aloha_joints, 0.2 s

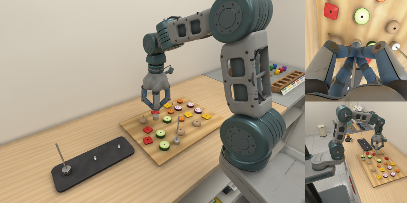R joints 16 -17 14 104 0 63 -145, 587 -45 119, 0 0 -100, -82 57 0, 0, tips 0 -11 154, 9 0 153, 0 7 152, -9 0 153. Torso joints 582. Base. Camera 115 343 516, 67 -53 -52, -62 -78 -1
[0.288, -0.291, 0.238, 1.809, -0.006, 1.094, -2.525, 0.00, 0.000, -0.011, 0.154, 0.009, 0.000, 0.153, 0.000, 0.007, 0.152, -0.009, 0.000, 0.153, 0.582, 0.000, 0.000, 0.000]

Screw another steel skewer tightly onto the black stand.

[0.230, -0.282, 0.225, 1.815, -0.006, 1.101, -2.564, 0.00, 0.000, 0.005, 0.145, -0.015, 0.000, 0.136, 0.000, -0.015, 0.136, 0.014, 0.000, 0.136, 0.582, 0.000, 0.000, 0.000]
